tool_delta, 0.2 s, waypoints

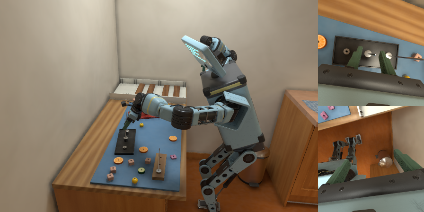R 361 566 1831, 0 100 0, 9 0 100, 110. L -182 751 1234, -51 86 3, 6 -1 100, 42. Base. Camera 1761, 1 45 89, 100 -2 0

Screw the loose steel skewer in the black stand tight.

R500500500 L492499512507514490500 B500500500
